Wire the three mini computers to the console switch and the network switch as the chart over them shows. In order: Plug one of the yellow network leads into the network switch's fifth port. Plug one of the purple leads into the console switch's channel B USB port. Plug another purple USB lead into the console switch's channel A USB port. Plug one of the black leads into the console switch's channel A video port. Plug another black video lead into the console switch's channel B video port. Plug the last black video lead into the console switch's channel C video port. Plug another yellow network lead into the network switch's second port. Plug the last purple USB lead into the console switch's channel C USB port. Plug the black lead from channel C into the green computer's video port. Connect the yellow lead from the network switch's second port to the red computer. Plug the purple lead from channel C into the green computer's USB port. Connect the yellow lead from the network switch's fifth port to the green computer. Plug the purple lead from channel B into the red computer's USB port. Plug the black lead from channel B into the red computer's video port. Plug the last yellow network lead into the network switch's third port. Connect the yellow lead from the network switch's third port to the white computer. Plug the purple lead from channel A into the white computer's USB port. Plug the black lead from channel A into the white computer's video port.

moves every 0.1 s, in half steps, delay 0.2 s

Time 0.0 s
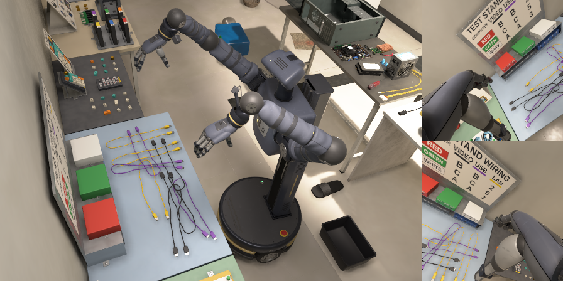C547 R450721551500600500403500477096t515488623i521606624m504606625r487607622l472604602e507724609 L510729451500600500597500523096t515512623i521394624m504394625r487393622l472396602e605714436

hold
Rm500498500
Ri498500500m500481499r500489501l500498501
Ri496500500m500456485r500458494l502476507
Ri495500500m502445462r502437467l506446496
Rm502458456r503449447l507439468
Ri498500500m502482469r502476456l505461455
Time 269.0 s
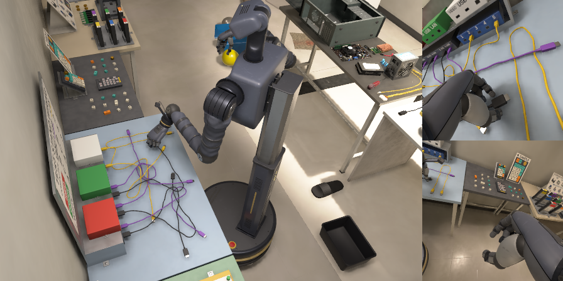C547 R532782673498598480400500509016t515525625i515569626m507543574r490540566l478539560e616775649 L442852562494600506574500567012t515471625i515431626m506456574r490460566l479461560e509807509

Lt500495500i501508500
Lt500495500i501509499
Lt500495500i501511499
Lt501493498i502513497
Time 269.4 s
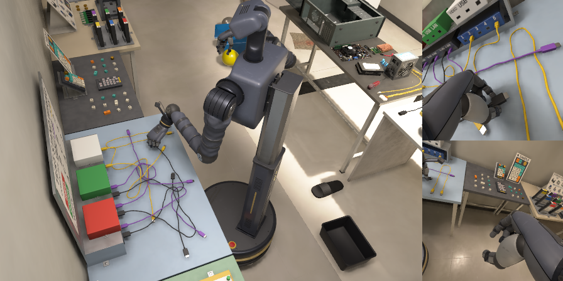C547 R532782673498598480400500509016t515525625i515569626m507543574r490540566l478539560e616775649 L442852562494600505574501567006t515466625i515434627m506456574r490460566l479461560e509807509

Lt502480492i504525491m500500498r500499498l500500498
Lt504469485i507536483m500500497r500500497
Lt504466483i507536482m500500497r500500497l501500497
L504508500t504466483i507536482m500500497r500500497
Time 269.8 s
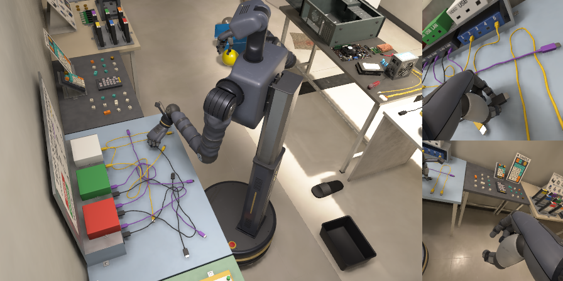C547 R532782673498598480400500509016t515525625i515569626m507543574r490540566l478539560e616775649 L442852562494600505574501567004t515466625i515437626m506456572r490460564l479461558e509807509

L504502500m500500497r500500497l501500498
L502496500t504467484i507537482m500500497r500500497l500500498
L500486500m500500497r500500497l500500498
L500476500
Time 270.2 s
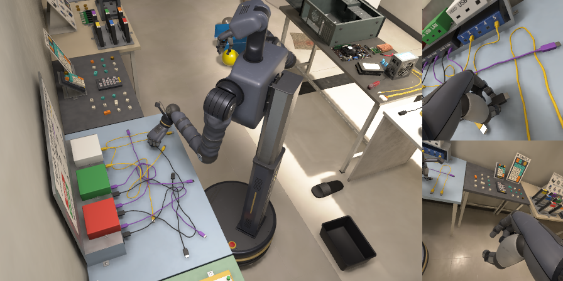C547 R532782673498598480400500509016t515525625i515569626m507543574r490540566l478539560e616775649 L442852562495600505574500567003t515465624i516437627m506456569r490460561l479461556e509807509

L500470500m500500497r500499497l500499498
L500470500
L500480500
Li507536482m500500497r499499499l500499498
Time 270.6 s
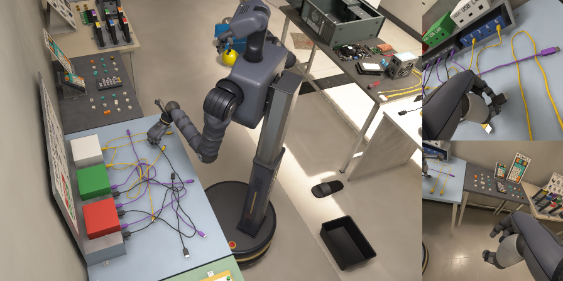C547 R532782673498598480400500509016t515525625i515569626m507543574r490540566l478539560e616775649 L442846562495600506574500567003t515465624i515437626m506456565r491459558l479460553e509807510

hold
hold
L500482494500498502500t504469486i507534484m500499499r500499499l500499499
L499464486502496502500t503471487i506533485m500499500
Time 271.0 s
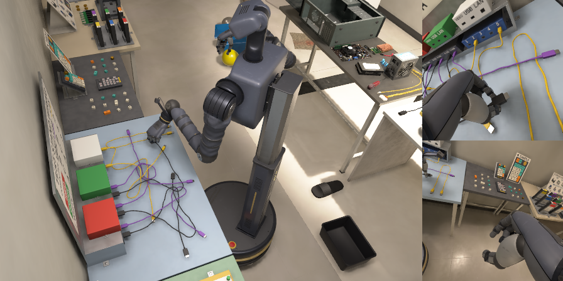C547 R532782673498598480400500509016t515525625i515569626m507543574r490540566l478539560e616775649 L442845562495600505574500567003t515465624i515437626m507456563r490459557l478459551e509807510

L498456462502488502500t503472488i506531486r500498499e497502482
L495456436502478502500i506531487
L494452410502470504500t503473489i505530487
L494450394504464504500
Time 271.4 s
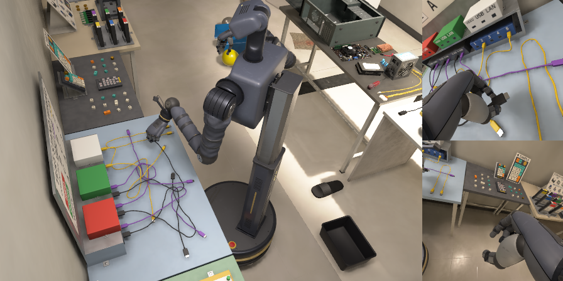C547 R532782673498598480400500509016t515525625i515569626m507543574r490540566l478539560e616775649 L442838556493600506570500572004t515465624i515437626m507455563r490457556l478458551e509807508

L493452384504460504500t503474489i505529488
L491454380502458506500
L491460376500458506500e523500483
L491466372502458506500e528500497
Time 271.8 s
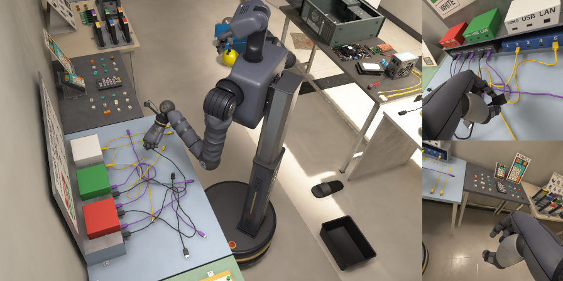C547 R532782673498598480400500509016t515525625i515569626m507543574r490540566l478539560e616775649 L439826530487599507544499590004t515465624i516437627m507455563r490457556l478458550e512808499

L493476372500456508500e522500495
L493484372498454508500e508500490
L487488380498454506500e494500494
L481494393500456506500e482500503
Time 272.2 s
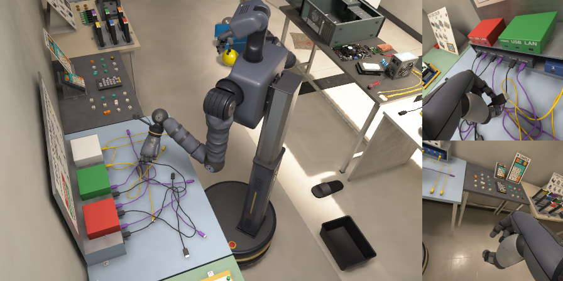C547 R532782673498598480400500509016t515525625i515569626m507543574r490540566l478539560e616775649 L437820502480598503514500599004t515465624i515437626m507455563r490457556l478458550e516808497

L477502423498460504500e469500519
L472508453498464502500e461500534
L475508479498470502500e463498536
L482508491498480500500e471496527
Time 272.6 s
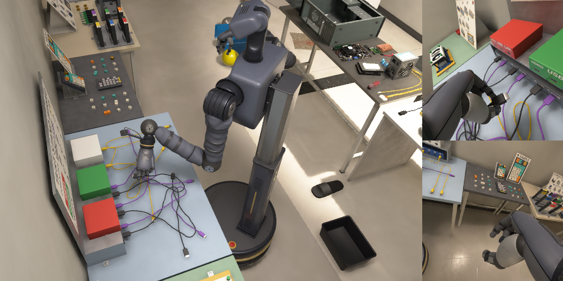C547 R532782673498598480400500509016t515525625i515569626m507543574r490540566l478539560e616775649 L432820485478597497484499599004t515465624i515437626m507455563r490457556l478458550e511808500

L490504496500490500500
hold
L500500500
hold
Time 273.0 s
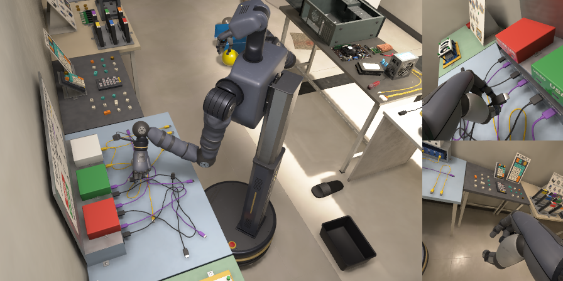C547 R532782673498598480400500509016t515525625i515569626m507543574r490540566l478539560e616775649 L430820483478597495474499597004t515465624i515437626m507455563r490457556l478458550e507808504

hold
L482504497496496498500t504475490i505528489
L462508492494492498500i505527489
L447510486494490498500t504476490
L443512484494488498500i505526490
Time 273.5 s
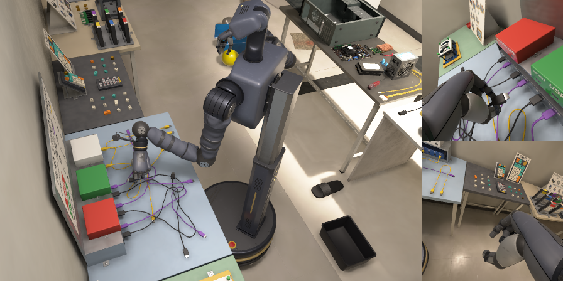C547 R532782673498598480400500509016t515525625i515569626m507543574r490540566l478539560e616775649 L427821483478597492472501596004t515465624i515437626m507455563r490457556l478458550e503807505

L449510486496492498500
L459506488498494498500
L472502491
L482500493t502477491
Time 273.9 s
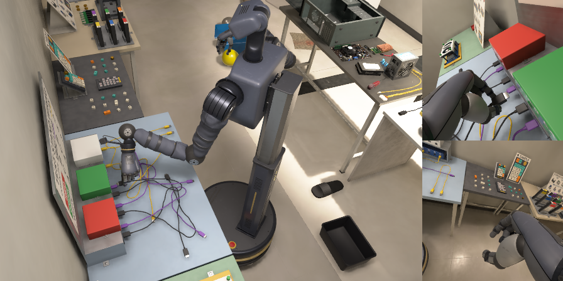C547 R531782673498598480400500509016t515525625i515569626m507543574r490540566l478539560e616775649 L416824480481597487466505594004t516466624i515437626m507455563r490457556l478458550e492804506

hold
hold
L500500500
hold
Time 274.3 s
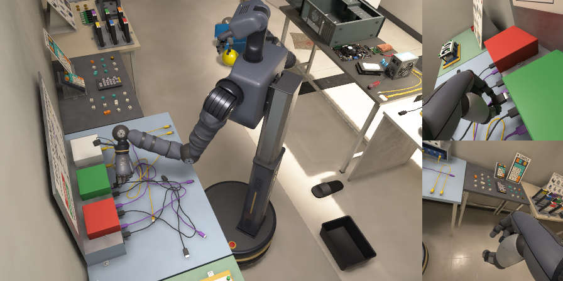C547 R532782673498598480400500509016t515525625i515569626m507543574r490540566l478539560e616775649 L413824479481597487465506593005t516466624i515437626m507455563r490457556l478458550e490803505

hold
hold
hold
L498502498
L496502498
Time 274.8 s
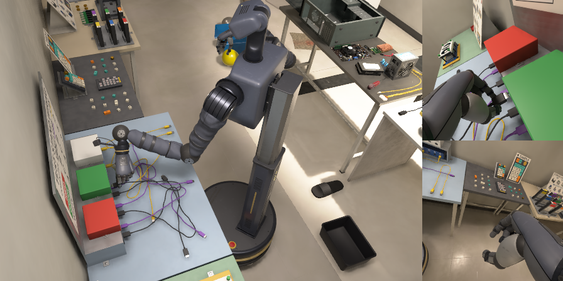C547 R532782673498598480400500509016t515525625i515569626m507543574r490540566l478539560e616775649 L413824479481597487465505593005t516466624i515437626m507455563r490457556l478458550e489803505

L494500498
L494500498
L494500498
L492498496
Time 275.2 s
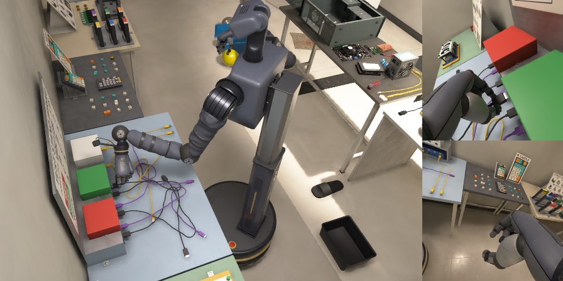C547 R532782673498598480400500509016t515525625i515569626m507543574r490540566l478539560e616775649 L412824478481597487465505593005t516466624i515437626m507455563r490457556l478458550e489803505

L492498496
hold
L494500498
hold
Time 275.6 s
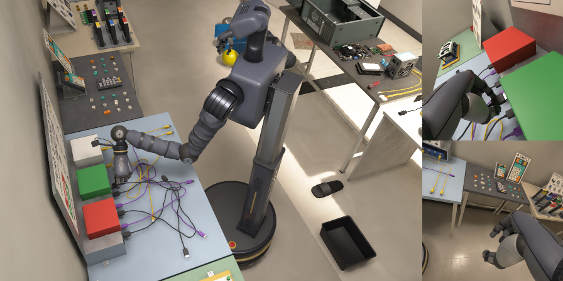C547 R532782673498598480400500509016t515525625i515569626m507543574r490540566l478539560e616775649 L411824478481597487465505593004t515465624i515437626m507455563r490457556l478458550e488803505

hold
L494500498500500498500t504473489i505529488
L494498500500502494500t505467484i507535483
L492498500502502492500t506466484i507536483
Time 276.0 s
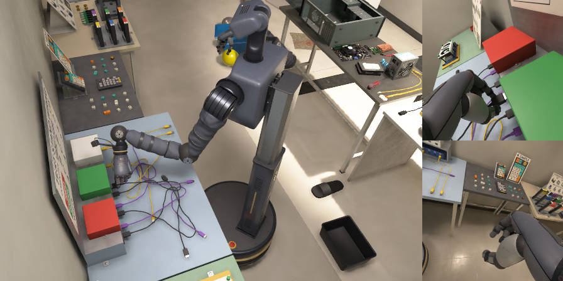C547 R532782673498598480400500509016t515525625i515569626m507543574r490540566l478539560e616775649 L411824478482597487465506593004t515465624i515437626m507455563r490457556l478458550e487803505

L492498500502502492500i506536482
L492498498502500492500
L492496498500500494500
L490498498500502496500
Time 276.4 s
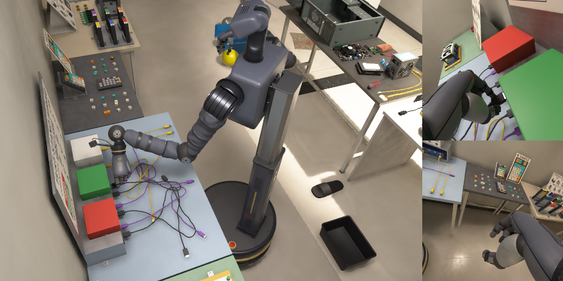C547 R532782673498598480400500509016t515525625i515569626m507543574r490540566l478539560e616775649 L411824478487598488465507594004t515465624i515437626m507455563r490457556l478458550e485802505

L488500499
L486500499
L484498499500500500500
L480498499
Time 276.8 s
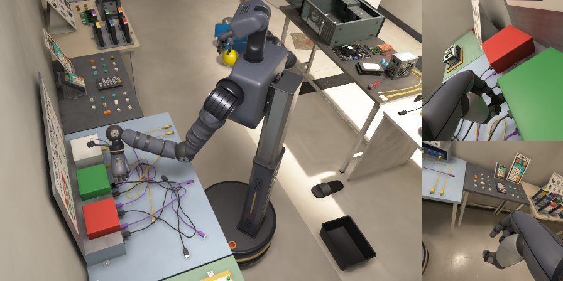C547 R532782673498598480400500509016t515525625i515569626m507543574r490540566l478539560e616775649 L410823478491599488466508594004t515465624i515437626m507455563r490457556l478458550e483801505

L478500497
L476500497
L476500497
hold
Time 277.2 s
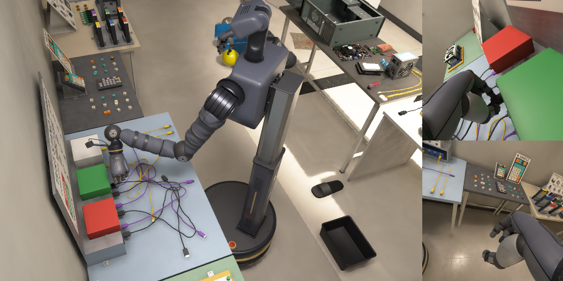C547 R532782673498598480400500509016t515525625i515569626m507543574r490540566l478539560e616775649 L409823478491599488465508593003t514464624i515436627m507455563r490457556l478458550e481800505

Lt506469485i508539481
hold
hold
L490500498t504484494i504521493
L498500498500500500500t501500500i500501500
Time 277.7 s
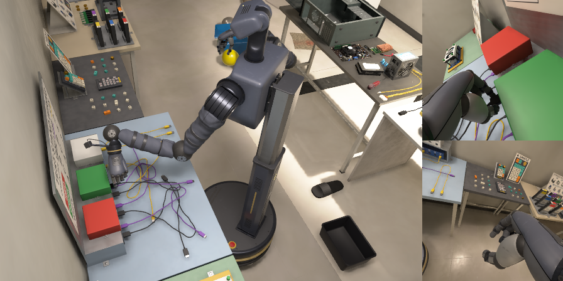C547 R532782673498598480400500509016t515525625i515569626m507543574r490540566l478539560e616775649 L408823478492599488465508593003t512463624i515435627m507455563r490457556l478458550e481800505

L498502500t500501500i500498500
L498502500t500502500i500498500
Lt500504500i500498499
L502498500t501509500i500496499m500500502r500501502l500501501
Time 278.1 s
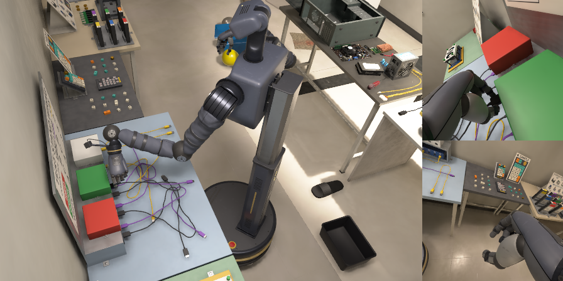C547 R532782673498598480400500509016t515525625i515569626m507543574r490540566l478539560e616775649 L408823478492599488464508593006t512464624i514432627m507455563r490457556l478458550e481800506

R500500500 L506492500t502509500i500496498m500502506r500504504l501503503
L510484502498502500500i500499499m500502507r500501505l500502504e509502512
L520476507498510500500i500502500m500501508r500501503l501501506e521508515
L531472515500522500500m500500506r500499505l501500505e536516508
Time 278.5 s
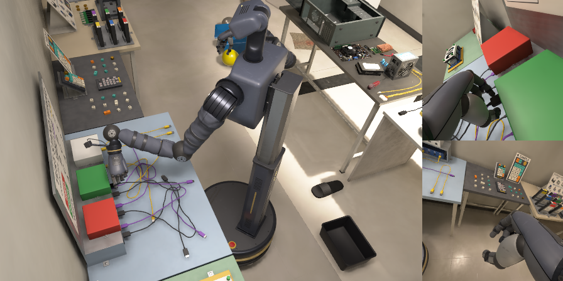C547 R532782673498598480400500509016t515525625i515569626m507543574r490540566l478539560e616775649 L409822478491599488465508593016t514473624i515428625m507456567r490459558l478460553e482800506

R502500500 L543470520500534500500t501501501m500500502
L551472528500546500500m500500502l500500502
L550482544502556498500r500500502
L547490558502562498500i500501500l500500501
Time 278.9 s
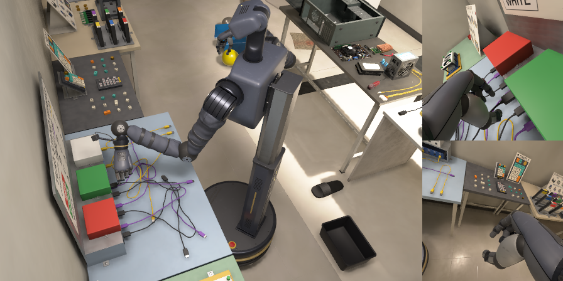C547 R532782673499598480400500509016t515525625i515569626m507543574r490540566l478539560e616775649 L416816481489599489484509598016t515475624i515430626m507457573r490459564l479460558e493805506

L539496568502566498500r500501501
L535500575502566496500r500501501e569508471
L535504577502566496500e563504465
L535506575502566496500e559502465
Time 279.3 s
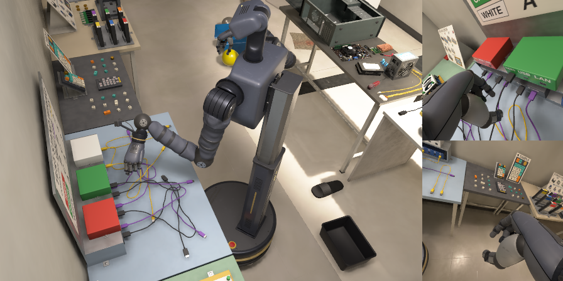C547 R532782673499598480400500509016t515525625i515569626m507543574r490540566l478539560e616775649 L425814492487599495525508597016t515475625i515430626m507457574r490459565l479461559e506808503

L535510575504566496500e550500458
L533514575502566498500e529492427
L531522575502566498500e506484400
L533528575502566496500e500482412
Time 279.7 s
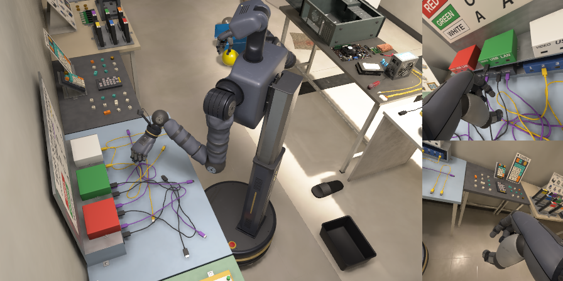C547 R532782673499598480400500509016t515525625i515569626m507543574r490540566l478539560e616775649 L434815511490599503572505569016t515475625i515431626m507457574r490460566l479460559e520807490

L533536575502566494500e510484442
L533538575502566496500e514488463
L533542577500566496500e507490466
L531546577500566498500
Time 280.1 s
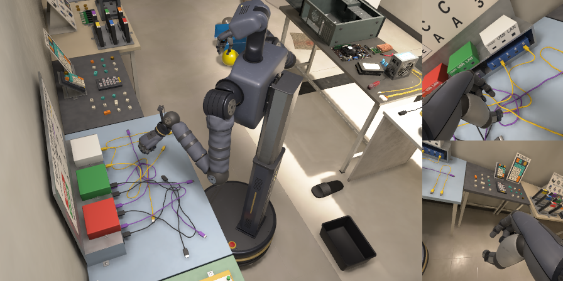C547 R531782673499598480400500509016t515525625i515569626m507543574r490540566l478539560e616775649 L442822528495600507597503526016t515475625i515431626m507457574r490460566l479460559e521804476

L529550571500562498500
L525554561500556496500
L516560543500540498500
L509566526500522500500
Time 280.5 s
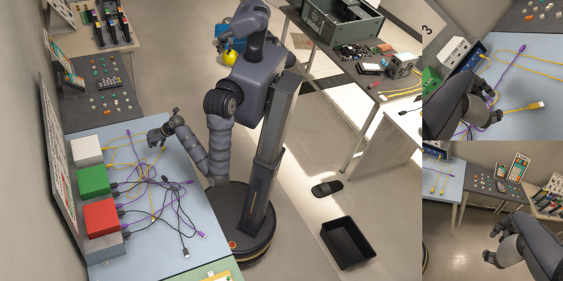C547 R532782673498598480400500509016t515525625i515569626m507543574r490540566l478539560e616775649 L449832544501600506598501478016t515475625i515431626m507457574r490460566l479460559e518802470

L503556512500510500500
L500538502
L498520498
hold
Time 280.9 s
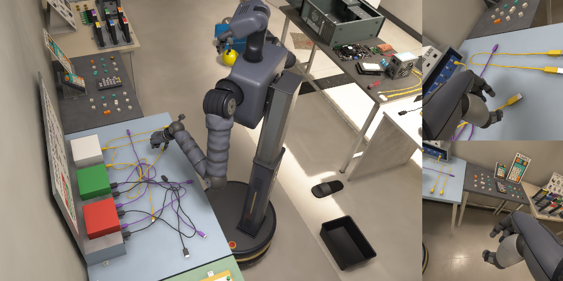C547 R532782673498598480400500509016t515525625i515569626m507543574r490540566l478539560e616775649 L452844549503600505593500463016t515475625i515431626m507457574r490460566l479460559e517802469

hold
hold
L502502508502498500500t500498500i500502500
L505504516502494500500
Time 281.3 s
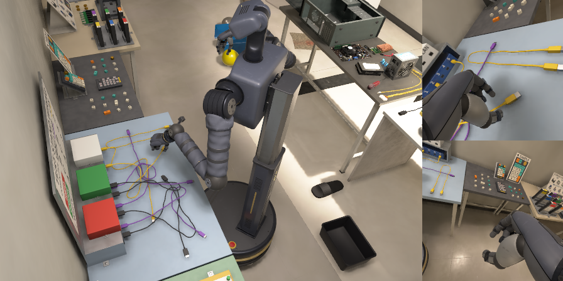C547 R532782673498598480400500509016t515525625i515569626m507543574r490540566l478539560e616775649 L451846549502600506593500463016t515475625i515431626m507457574r490460566l479460559e517802469

L507508520500494500500
L507512520500494500500
L505516516500494500500
L504518510
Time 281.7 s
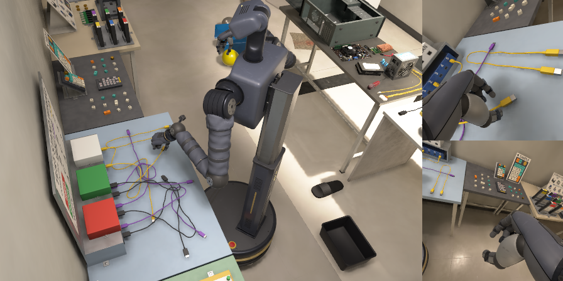C547 R532782673498598480400500509016t515525625i515569626m507543574r490540566l478539560e616775649 L453847553502600507594500467014t515473625i515432626m507457574r490460566l479460559e520804474

L502520504
L500518500
L500514500
L500512500
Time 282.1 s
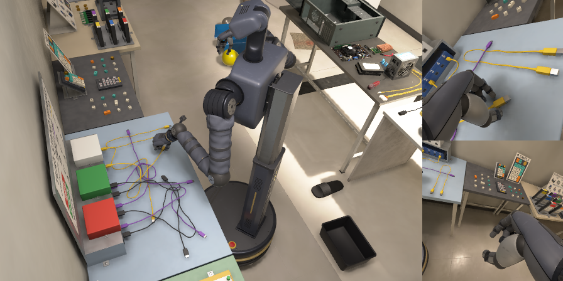C547 R532782673498598480400500509016t515525625i515569626m507543574r490540566l478539560e616775649 L453851554502600507595500468014t515473625i515432626m507457574r490460566l479460559e521804476

hold
R500500500
hold
Lt500501499i500500499
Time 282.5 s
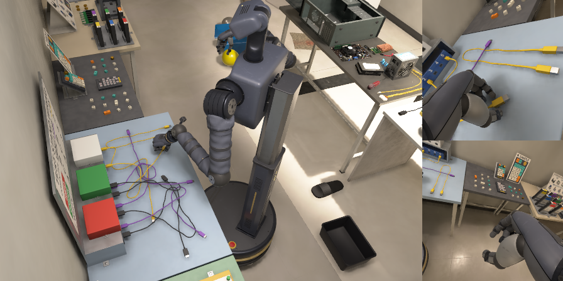C547 R532782673498598480400500509016t515525625i515569626m507543574r490540566l478539560e616775649 L453852554502600507595500468013t515473625i515433626m507457574r490460566l479460559e521804476

Lt500495500i501506500
hold
Lt500495500i500505500
Lt500495500i501508500
Lt500495500
Lt500495500i501508500
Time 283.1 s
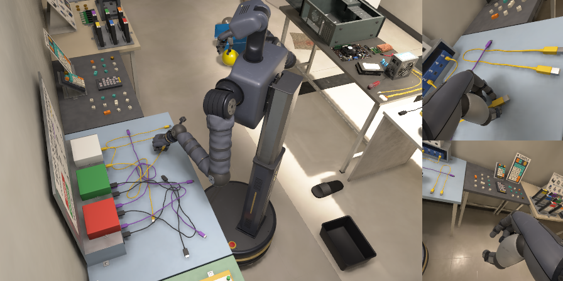C547 R532782673498598480400500509016t515525625i515569626m507543574r490540566l478539560e616775649 L453852554501600507595501468007t515469625i515436626m507457574r490460566l479460559e521804476

Lt500495500i501510499
Lt500494498i501511497
Lt502481493i504523491m500500498r500500498l500500498
Lt504470486i507533483m500500497r500500497
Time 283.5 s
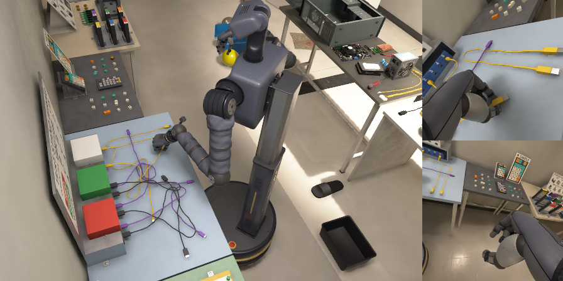C547 R532782673498598480400500509016t515525625i515569626m507543574r490540566l478539560e616775649 L453852555501600507595501468002t515465625i515440627m507457574r490460566l479460559e521804476

Lt504466483i507535481m500500497l501500497
L504502498500500498500t504466483i507536481m500500497r500500497
L502494500m500500497r500500497l501499498
L500484500t504467484m500500497l500500498
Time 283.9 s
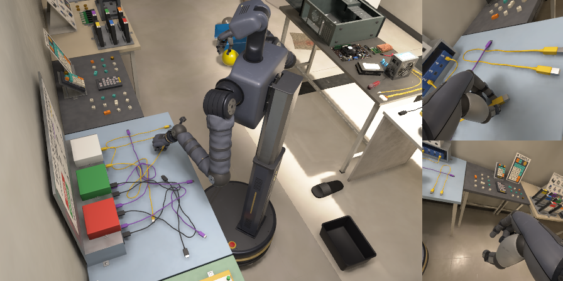C547 R532782673498598480400500509016t515525625i515569626m507543574r490540566l478539560e616775649 L453852554502600507595501468000t515464624i516442626m507457571r490460563l479460556e521804476

L500476500m500500497r500500497l500500498
L500472500e492498494
L500470500m500500497r500499497l500499498e490498494
L500480500
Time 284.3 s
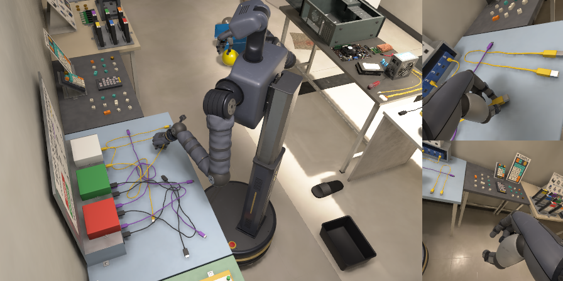C547 R532782673498598480400500509016t515525625i515569626m507543574r490540566l478539560e616775649 L453848554502600507595500469000t515464624i516442627m507457567r490460559l479460554e520804476

Lm500500497l500499498
Lm500499498r500499498
hold
L498496498t504468485i506535482m500499499r499499499l500499499
L498482494500498500500t504471487i506532484r499498499
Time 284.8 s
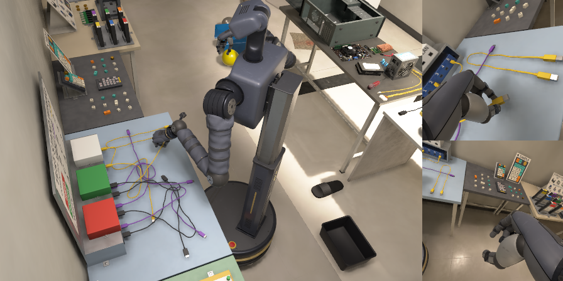C547 R532782673498598480400500509016t515525625i515569626m507543574r490540566l478539560e616775649 L453845554502600507595500468000t515464624i516442627m507456564r490459557l478459552e520804475

L499468486500492500500t504473488i506531485
L499462466502480500500t503474489i505529486
L498462444502468500500t503475490i505528487
L495464422504454500500t503476490
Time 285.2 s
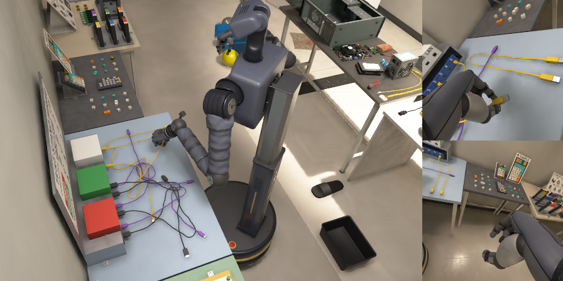C547 R532782673499598480400500509016t515525625i515569626m507543574r490540566l478539560e616775649 L453840552502600508596500473001t515464624i516442627m507455563r490457556l478458551e522804475

L494464408504444500500i505527488
L494464400504440500500i504526488e537490486
L494464398504440500500t503476491e521488477
L492466398504440500500t503477491e519490485
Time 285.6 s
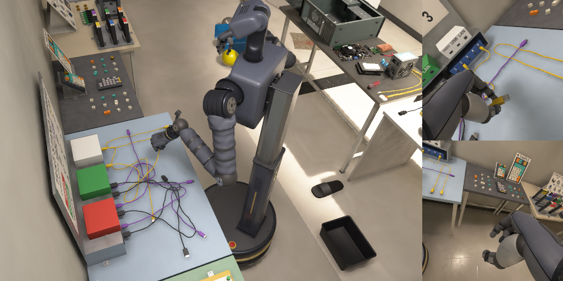C547 R532782673498598480400500509016t515525625i515569626m507543574r490540566l478539560e616775649 L452832535499599511600500508001t515464624i516442627m507455563r490457556l478458551e532802473

L494468398502438502500i504526489e511490482
L494472398502438502500e509492488
L494476398502438502500e510498502
L494480398502438502500e500498492
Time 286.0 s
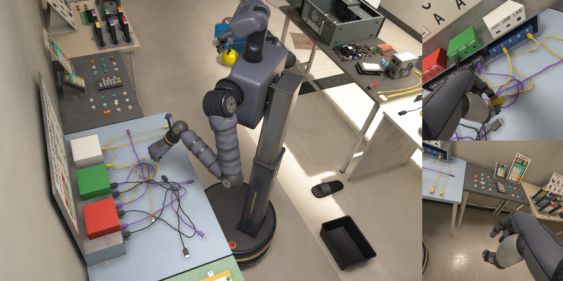C547 R532782673498598480400500509016t515525625i515569626m507543574r490540566l478539560e616775649 L450825513492599512586500551001t515465625i516442626m507455563r490457556l478458551e535799469

L492484398502438504500e494500494
L492486398502438504500e496506510
L494490398502438504500e488506510
L492492400500436504500e478508509
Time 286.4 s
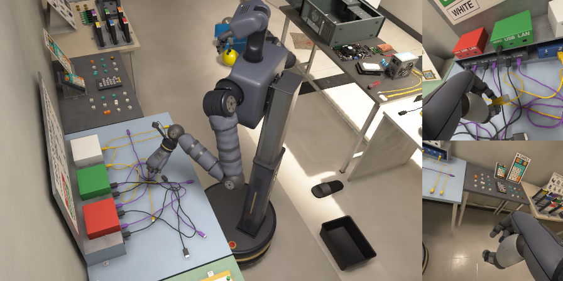C547 R532782673498598480400500509016t515525625i515569626m507543574r490540566l478539560e616775649 L448821491485598510554500584001t515465625i516442627m507455563r490457556l478458551e535799469

L490494402500438504500e471512515
L488496412500442504500e463516520
L485500427498446502500e453516520
L478504449498454500500
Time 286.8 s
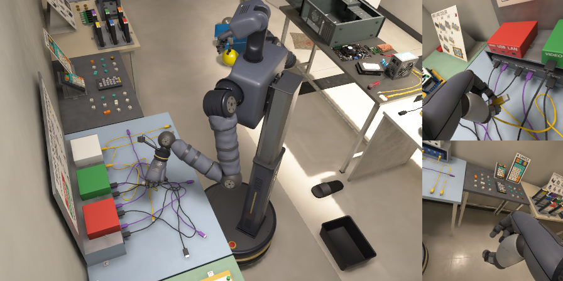C547 R532782673498598480400500509016t515525625i515569626m507543574r490540566l478539560e616775649 L446819469478598503511499599001t515465625i516442627m507455563r490457556l478458551e530802472

L475508471498464500500
L477508485498474500500
L482506493500482500500
L490502496500490500500
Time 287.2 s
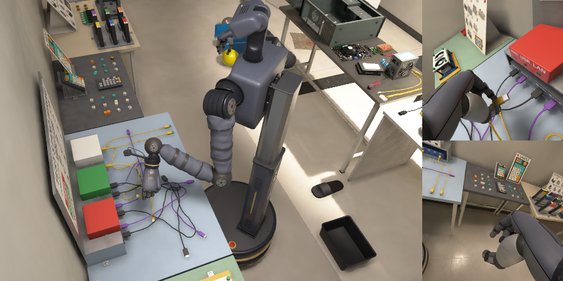C547 R532782673498598480400500509016t515525625i515569626m507543574r490540566l478539560e616775649 L441820459478597496480500598001t515465625i516442627m507455563r490457556l478458551e519804476

hold
hold
hold
hold
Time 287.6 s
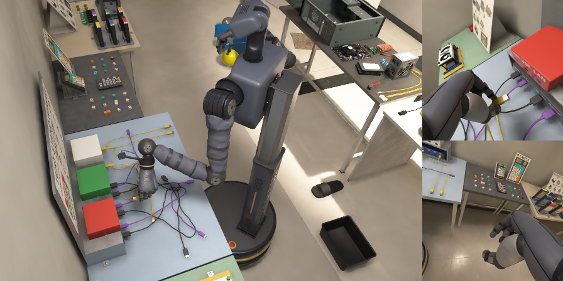C547 R532782673498598480400500509016t515525625i515569626m507543574r490540566l478539560e616775649 L439820459478597494473500596001t515465625i516442627m507455563r490457556l478458551e517805477

hold
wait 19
L482504493498496500500t504477491i505524489
L463510488496492498500i505524490e459506522
L449512484494490498500t503478491i504523490e443506536
